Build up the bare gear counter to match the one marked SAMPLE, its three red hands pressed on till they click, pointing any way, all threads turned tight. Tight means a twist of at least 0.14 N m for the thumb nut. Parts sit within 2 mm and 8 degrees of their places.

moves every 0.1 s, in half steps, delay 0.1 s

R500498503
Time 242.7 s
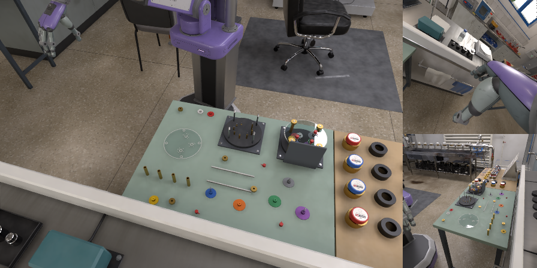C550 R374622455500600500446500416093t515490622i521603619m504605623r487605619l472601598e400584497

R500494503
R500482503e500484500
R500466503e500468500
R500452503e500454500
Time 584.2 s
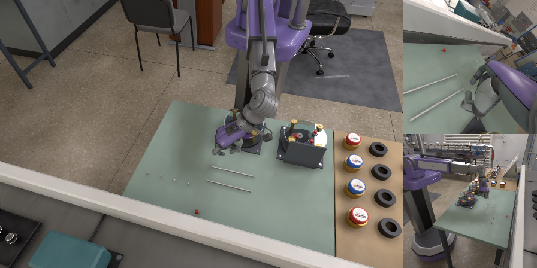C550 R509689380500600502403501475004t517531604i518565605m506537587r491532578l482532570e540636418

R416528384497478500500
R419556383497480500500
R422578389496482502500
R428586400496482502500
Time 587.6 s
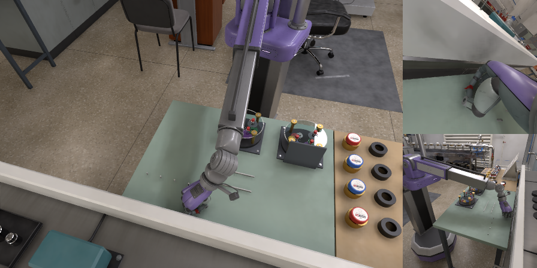C550 R484714342500600500411500454000t518536604i519559604m506533578r492530571l483531562e512659383

R508414521500508500500
R522398548500522500500
R539400582500540500500
R554422611500554500500
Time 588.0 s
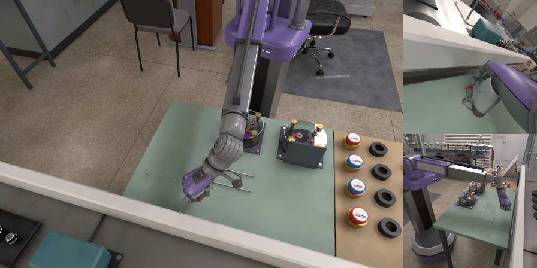C550 R486697348500600500407500463000t518536604i519559604m506533576r492529570l483530561e515646386

R561454628502562501500
R564482633503566500500
R564494633503568500500
R564498633503568500500
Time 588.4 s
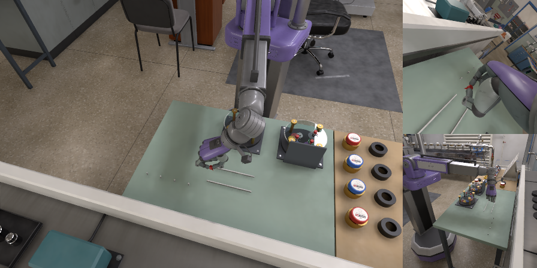C550 R498689373500600499400500504000t518536604i519559604m506533576r492529570l483530561e529637399

R565500635503568500500
R565500635501566498500
R564498636501566498500
R562498632504566498500
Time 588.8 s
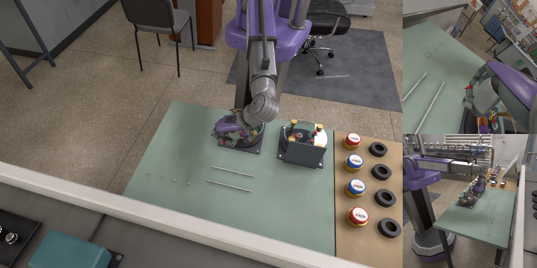C550 R511689399500600498412500548000t518536604i519559604m506533576r492529570l483530561e539637413

R556500621504562498500
R544502595504548498500
R528504562504530498500
R513510530504516498500
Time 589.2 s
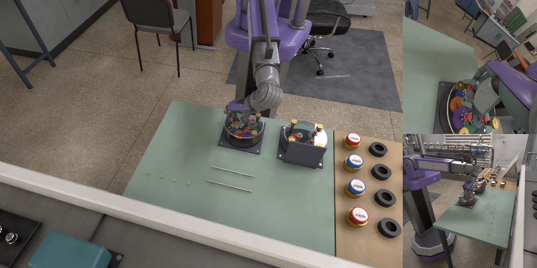C550 R522689420499600499435500576000t518536604i519559604m506533576r492529570l483530561e544636426

R504522511
R500522503501502498500
hold
hold
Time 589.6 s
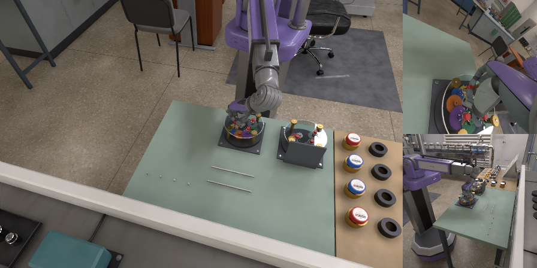C550 R523693423500600500439500579000t518536604i519559604m506533576r492529570l483530561e544639428

hold
R500502503
R500506503
R500508503
R499508502
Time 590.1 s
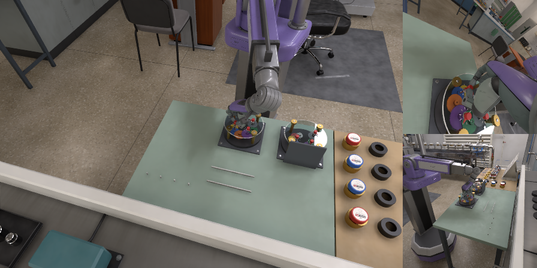C550 R523694423500600500439500579000t518536604i519559604m506533576r492529570l483530561e544640428

R499510502
R499508502
R499506502
hold
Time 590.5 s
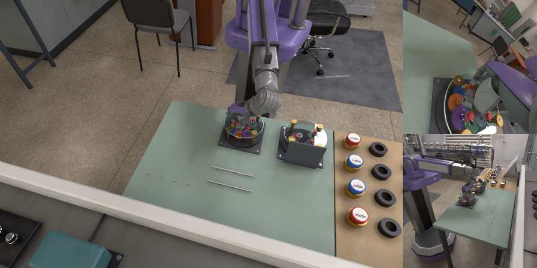C550 R523696423500600500439500579000t518536604i519559604m506533576r492529570l483530561e544642428

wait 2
Rt500501500i501498499
Rt500500499i500499500r500500501l500500501
Rt500499500i500501500r500500501l500500501
Rr500500499l501500500
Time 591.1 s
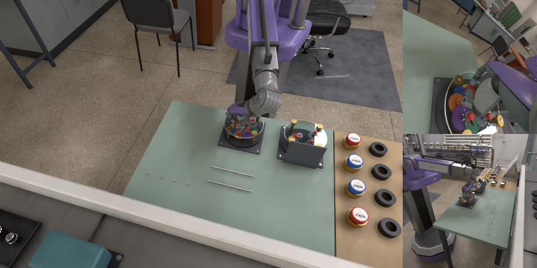C550 R523696423500600500439500579000t518536604i519559604m506533576r492529570l483530561e544642428

Rt500499500i500501500r500500499l500500499
Rt500498500i500501500
Rt500496501i499503500
Rt500497500
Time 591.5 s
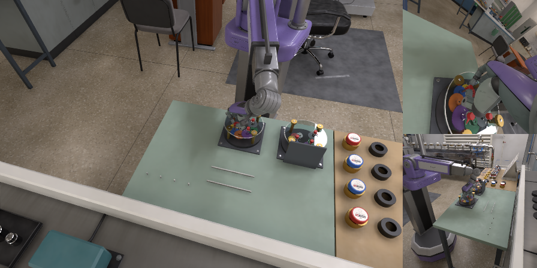C550 R523696423500600500439500579000t518535604i519561604m506533576r492529570l483530561e544642428

Rm500501503r500501503l500500502
Rm500500505
R499496502m500500506r500502505l500502508
R499492502m500501505r499501505
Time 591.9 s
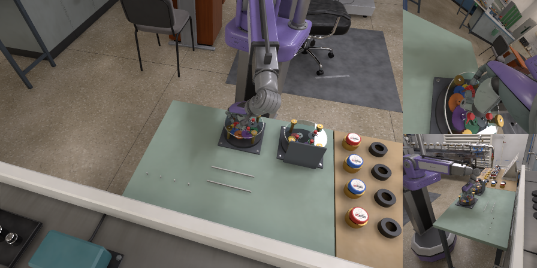C550 R523696423500600500439500579002t518532604i518564604m506533579r492530573l483530563e544642428

R499490502l500502507
R499486502m500501503r500500502l500501502
R499488502m500501502l500501502
Rm500501502
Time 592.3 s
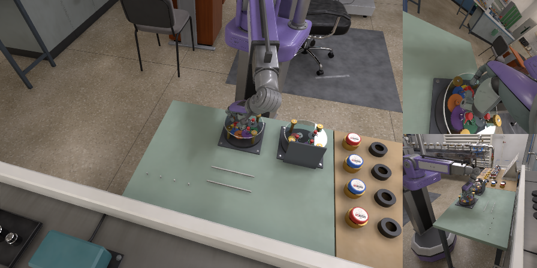C550 R523694422500600500439500579002t518532604i518564604m507534584r491531578l482532569e544641428

hold
Rm500501502l500500501
Rm500502501
Rt499501500i500499500m500502502
Rt500505500i501496499
Rt500505500
Ri501496499
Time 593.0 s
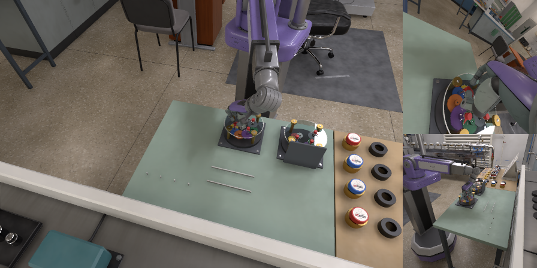C550 R523694422500600500439500579002t518533604i518563604m507536587r492531578l482532570e544640428

Ri500496499
Rt499501500i500496499
Rt499502500i500496499
Rt500503500i501496499
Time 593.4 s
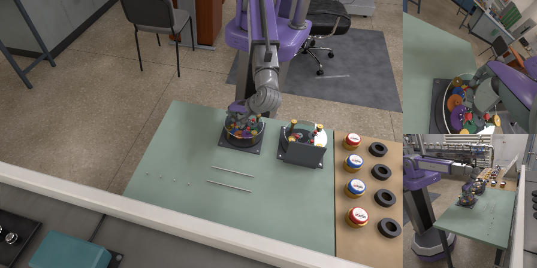C550 R523694422500600500439500579000t518537604i519557603m507536587r492531578l482532570e544640428

Rt500503500i500496500
Rt500503500
Rt500503500i500499500
R499502502t500503500
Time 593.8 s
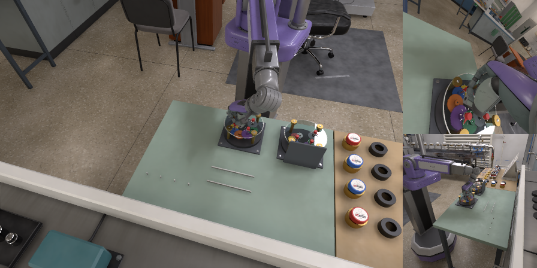C550 R523694422500600500439500579000t517540604i520553603m507536587r492531578l482532570e544640428

R499506502
R499510502t500502500
R499514502
R499516502
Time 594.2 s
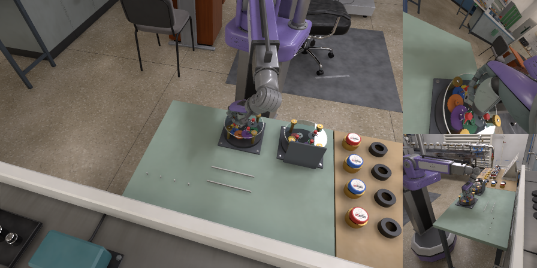C550 R523694423500600500439500579000t517542603i520554602m507536587r492531578l482532570e544641428

R499518502
R499518502
R499520502
R500520500t501498501m500500499
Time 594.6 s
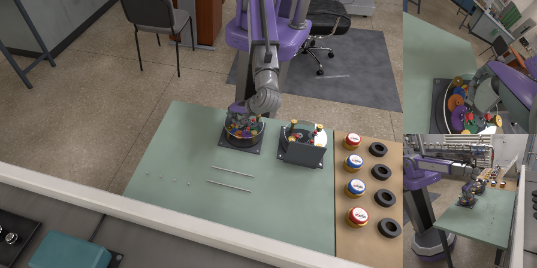C550 R523695423500600500439500579000t517542601i520553601m507536587r492531578l482532570e544641428

Rt501501501i500498501m500498496r500499497l501499498
Rt501502501i500497501r500499496l502499496
R499518502i500498501m500498496r500499496
Rm500498496r500499496l502500496
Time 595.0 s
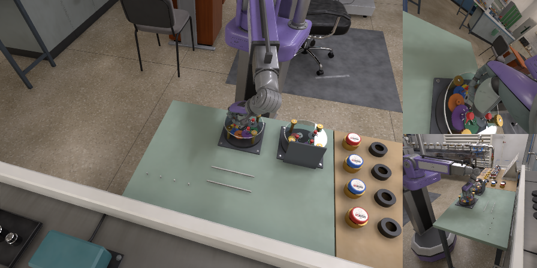C550 R523695422500600500439500579000t517542600i520551599m507535584r492530575l483531567e544642427

Rm500498496r500499496l501499496
Rm500499496r500499496l501499496
R499512502t501500503i499501503l501500499
R499506502t500491506i498511505m500501502r500501502l500500502
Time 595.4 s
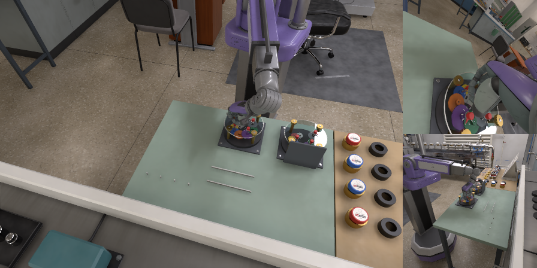C550 R523695423500600500439500579000t517542599i520551599m507533579r492529571l483530562e544642428

R499498502t498482507i496521506m500501505r499502505l499502505
R499488502t499480507i496525506m500501506r499502506l499502505
R504478495500494500500t499481505i497521503r500501503l499501504
R512466486500486500500t500489501i499509501m499501503r500501502
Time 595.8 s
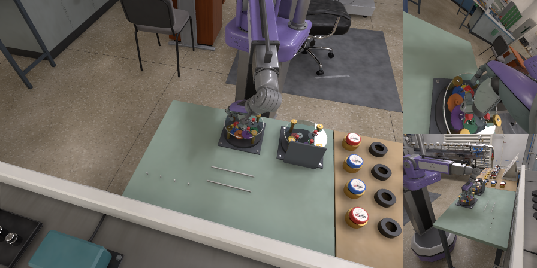C550 R523694422500600500439500579013t516525606i517573605m507534584r491531577l482532567e544641428

R529448467500466500500t500495500m499502503r500500501l500500502
R550420440500440500500l500501503
R571410419500418500500t501500500
R582422407498406499500
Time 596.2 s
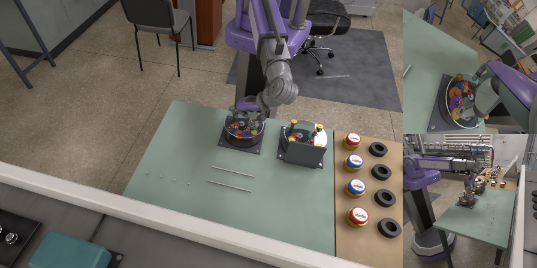C550 R530682414500600501418500558024t516518606i516578606m506536587r491531578l482532570e552632426

R579452410497406500500l500500501
R569480422497418500500
R549500444497440500500
R528514468498466499500
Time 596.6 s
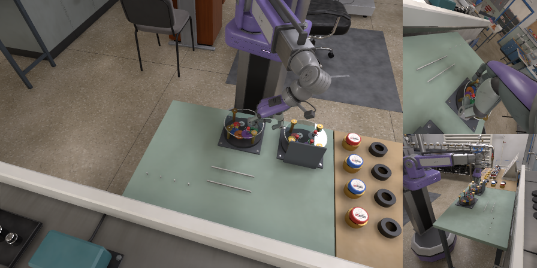C550 R545674397500600501400500502024t517518606i516578606m506536587r491531579l482532570e568624425

R511518488498486499500
hold
hold
hold
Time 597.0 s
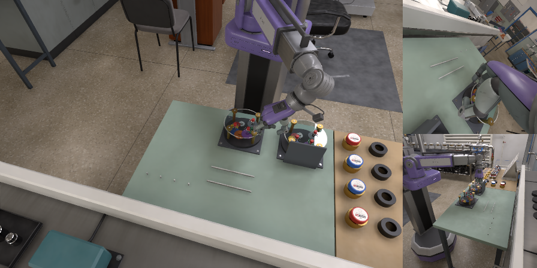C550 R548676394500600501400500492024t517518606i516578606m506536587r491531579l482532571e571626424

hold
hold
hold
hold
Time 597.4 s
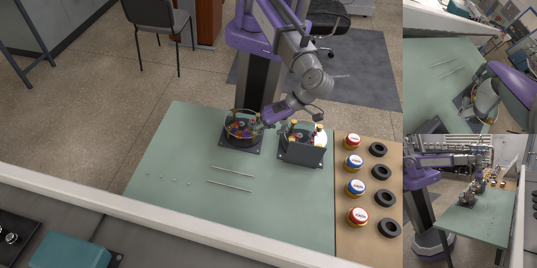C550 R548676394500600500400500492024t517518606i516578606m506536587r491531579l482532571e571626425

hold
hold
hold
hold
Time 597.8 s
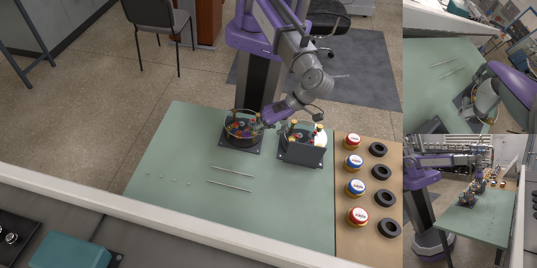C550 R548676394500600500400500492024t517518606i516578606m506536587r491531579l482532571e571626425

done
